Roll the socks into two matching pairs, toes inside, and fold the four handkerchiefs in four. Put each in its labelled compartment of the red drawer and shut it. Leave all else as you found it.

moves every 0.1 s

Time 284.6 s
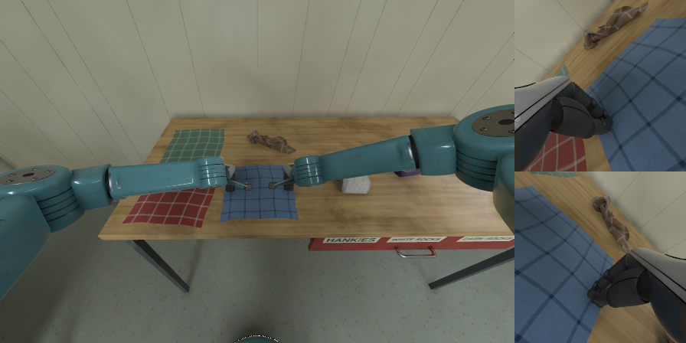C545 R524624356500600503500497600000t513548624i522550626m503548625e580539301 L474624355500600503500503400000t514454624i522448626m505452624e409561298 E500545

R500499503499500500500t502495500i500502500m501504501 L501499503499500499500t501505501i499498500m499496501
R500499503t501491500i500505500m499507501 L500500503t501509501i500492501m500491501
R500499503499500500500i500503500m499505501 L500500503499500500500t501504501i500498500m500497501
R500500503t500490500i501507500m500509500 L500499503t500508500i500494499m500492500
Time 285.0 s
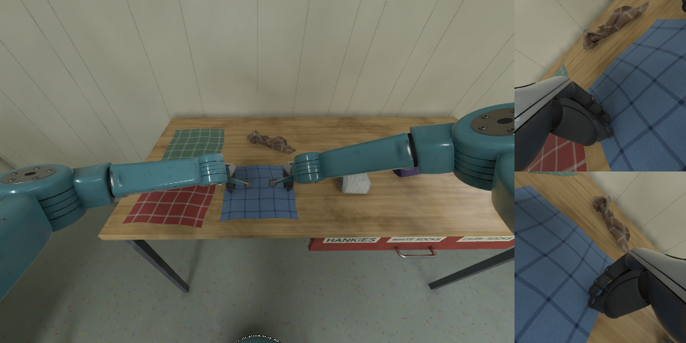C545 R524624357500600502500498600001t514539624i522555625m503555625e580539301 L475624357500600502499502400004t515462625i521443626m504443626e410561298 E500545

R499500503t500496500i500503500m501503500 L500499503t500501500i500500499m500499500
R499500503499500500500t500493500i500507500m501507500 L500500503499500500500t500506500i500495500m500495500
R500499503t500497500i499503500m501503500 L500500502t500502500i500498500m500499500
R500499503t501492501i499508500m501508500 L501499503t500507500i500493500m500493500
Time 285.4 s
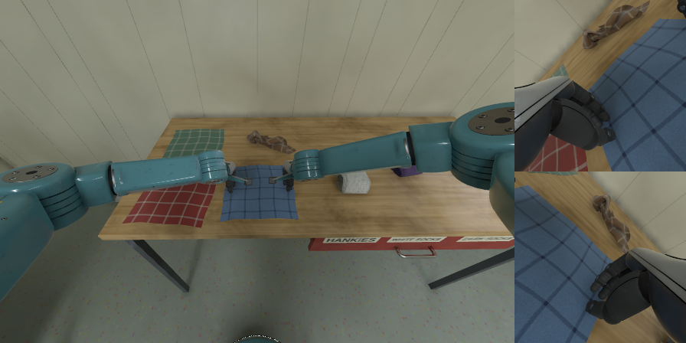C545 R524624359500600501500499600014t514532624i522562625m504561625e579539301 L474624358500600501499501400013t515467625i521439625m504439625e411560298 E500545

R499500503499500500500t501489501i499511500m500511500 Lt500511500i500489500m500489500
R499500502t501484501i499515500m500516500 L500500501499500500500t500516500i500484500m500484500
Rt500484500i500516500m500516500 L500500501t500517500i500483500m500483500
hold
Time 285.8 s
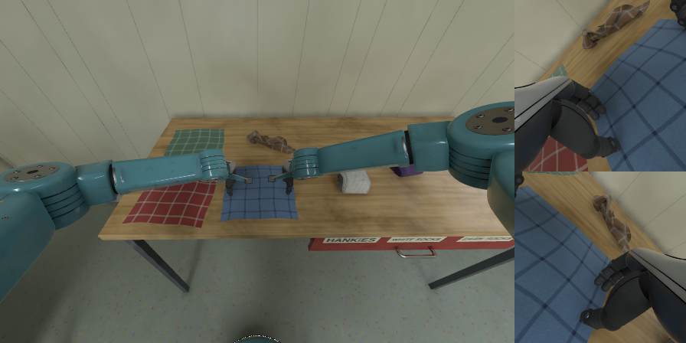C545 R524624359500600500500500600049t515515625i521579626m504579625e578539302 L475624358500600500499500400048t515484625i521421626m504421626e411560299 E500545

R501500500
R501502500 L500502500
R500504500 L500504500
R500505500 L500506499
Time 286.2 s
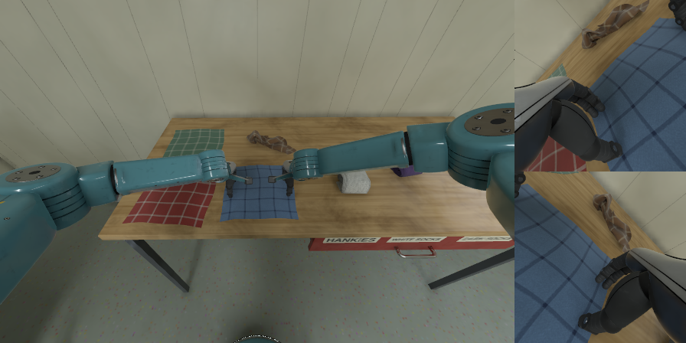C545 R524625359500600500500500600055t515512624i521582625m504582625e578539302 L475625358500600500499500400056t515488625i521418625m504417625e411560299 E500545

R500505500 L500505500
R500505500 L500505500
R500505500 L500504500
hold
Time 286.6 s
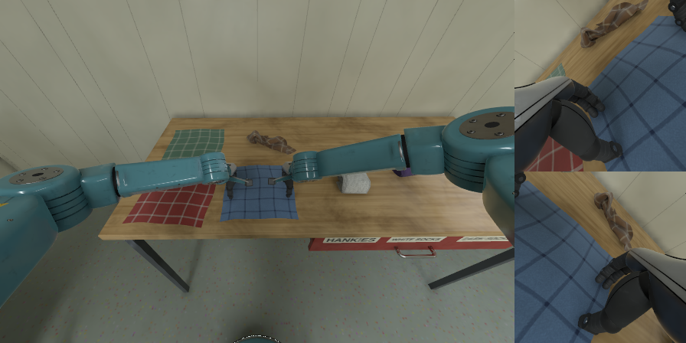C545 R524626360500600500500500600055t515512624i521582625m504582625e578540302 L475626359500600500499500400056t515488625i521418625m504418625e412561299 E500545

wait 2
Rt500502500i500498500m500498500 Lt500498499i500502500m500502500
hold
Ri500499500m500500501 Li500501500m500501500
Rt501513499i500493500m500497500 Lt501488499i500507499m500503500
Rt502524496i499486498m500493499 Lt501478497i499514498m500507499
Rt502530493i499481497m500490498 Lt502472494i499519497m500510498
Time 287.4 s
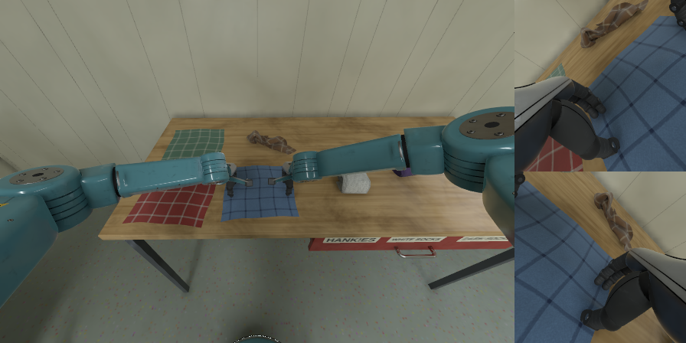C545 R524627359500600500500500600038t515523624i521574625m504578625e578540302 L475626358500600500499500400038t516477623i521425625m504421624e412562299 E500545

Ri500485497m500489498 Lt502477494i500516497m500511498
Rt500507499i500494499m500493500 Lt501491498i500508499m500508500
Rt500498502i500500501 Lt500501501i500501500m500503501
Rt499488504i500506502m500502501 Lt498512504i500494502m500498502
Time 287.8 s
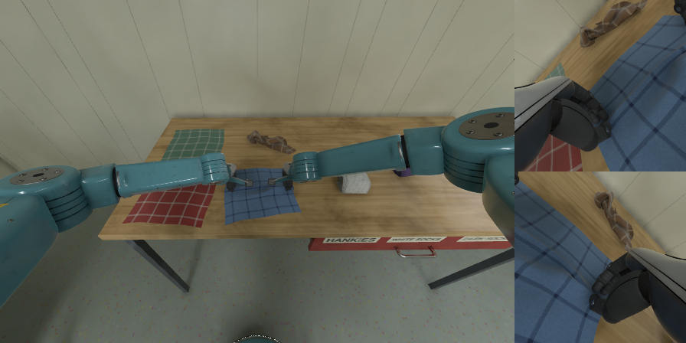C545 R524627359500600500500500600009t516541620i521562623m504568624e578541302 L475627358500600500499500400007t517458619i521439623m504432623e412562298 E500545

Rt499481504i500511502m500505501 Lt498520505i500489503m500495502
Rt499481504i501511502m500506502 Lt498520504i501488502m500494502
R500501500t499487502i501510501m500505501 Li501490501m500494501
Ri501508501m500503501 Li501492501m500495501
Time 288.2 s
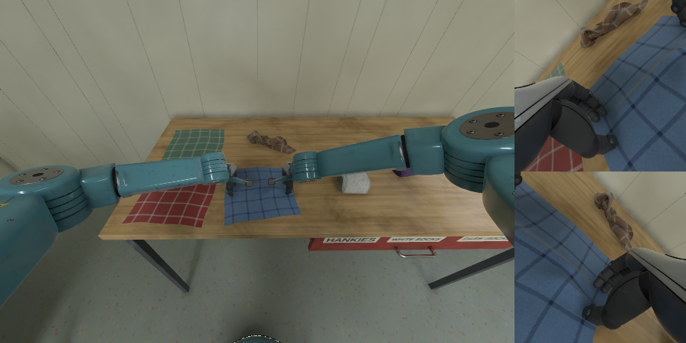C545 R524626359500600500500500600036t515522624i521573625m504573625e578540302 L475626358500600500499500400036t515478624i521428625m504428625e412562299 E500545

Rt500495500i500503500 Lm500495501
Li500495501
Rt500503500i500499500 Lt501500500i500498500m500499501
Rt501511499i500495500m500498500 Lt501495500i500502500m500501500
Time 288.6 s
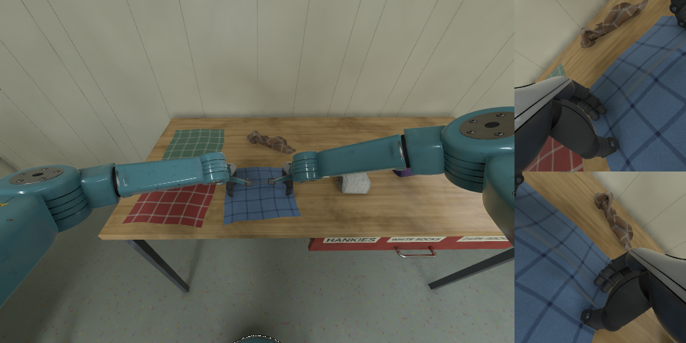C545 R524626359500600500500500600041t515519624i521575625m504574625e578540302 L475626358500600500499500400041t515480624i521425625m504425625e412562299 E500545

Rt501519496i499489498m500495499 Lt501488498i500508499m500504499
Rt502523494i499486497m500493498 Lt501481496i499512498m500506499
Rt502520494i499487497m500492498 Lt502475492i499518496m500509498
Rt501508498i500494499 Lt502481494m500508498
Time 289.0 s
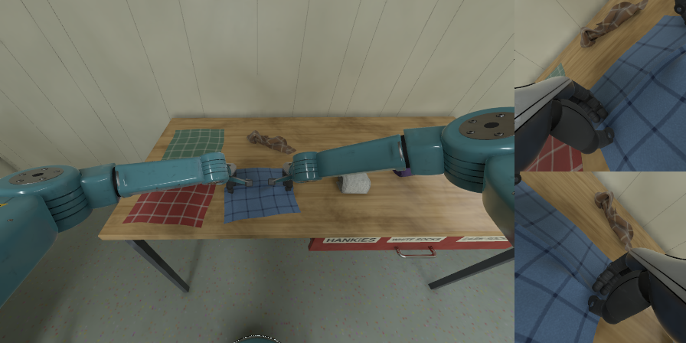C545 R524627359500600500500500600007t517542619i520561623m504567623e578541302 L475626358500600500499500400013t516461621i521437623m504431624e412562298 E500545

Rt500501501m500496500 Lt501490497m500506499
Rt499495503i500501501m500499501 Lt500500501i500502500
Rm500499501 Lt500502502m500501501
Rt499495502 Lt499505503i500500501
